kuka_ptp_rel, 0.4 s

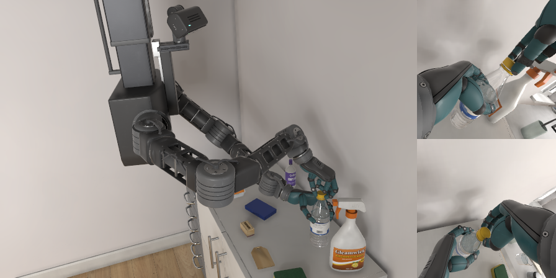R joints 83 59 -88 108 48 -82 85, 583 -304 216, 1 0 -100, 85 -53 1, 20, tips 6 29 123, 24 63 126, 7 64 125, -10 43 56. L joints 48 -12 -79 54 -29 -29 158, 583 -311 121, 23 -91 -34, -97 -24 0, 51, tips 14 -15 124, 21 -80 125, 5 -82 125, -12 -85 121. Torso joints 460. Base. Camera 231 -1313 955, 0 90 -44, 100 -4 -9

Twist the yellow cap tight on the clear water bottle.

R: PTP_REL {A1 -0.12, A2 0.74, A3 0.09, A4 0.20, A5 0.45, A6 1.88, A7 -2.65}
R: GRIP(5.0)
R: SET_thumb({thumb_x -9.4, thumb_y -15.2, thumb_z 9.1})
R: SET_index({index_x 1.3, index_y 9.0, index_z 3.8})
R: SET_middle({middle_x 0.2, middle_y 6.8, middle_z 3.6})
L: PTP_REL {A1 0.01, A2 -0.07, A3 0.01, A4 -0.09, A5 -0.03, A6 0.03, A7 0.03}
L: GRIP(35.6)
L: SET_thumb({thumb_x 1.6, thumb_y -0.2, thumb_z -0.1})
